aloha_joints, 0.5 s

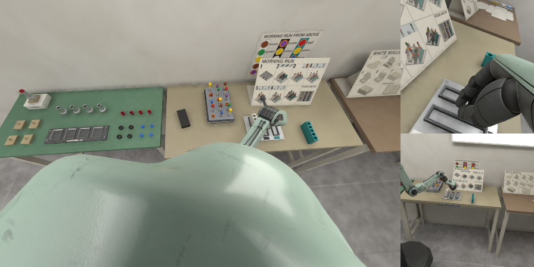R joints 11 13 98 -16 -74 55, 676 -146 101, 29 18 -94, 50 -87 -1, 0, tips 20 49 148, 31 61 150, 8 61 150, -14 50 73. Torso joints 745. Base. Camera 85 27 853, 39 19 -90, 44 -90 0
[0.195, 0.230, 1.714, -0.286, -1.287, 0.956, 0.00, 0.020, 0.049, 0.148, 0.031, 0.061, 0.150, 0.008, 0.061, 0.150, -0.014, 0.050, 0.073, 0.745, 0.000, 0.000, 0.000]

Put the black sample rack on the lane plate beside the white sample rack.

[0.190, 0.218, 1.674, -0.297, -1.232, 0.980, 0.00, 0.020, 0.050, 0.147, 0.030, 0.060, 0.149, 0.008, 0.060, 0.149, -0.014, 0.050, 0.072, 0.745, 0.000, 0.000, 0.000]
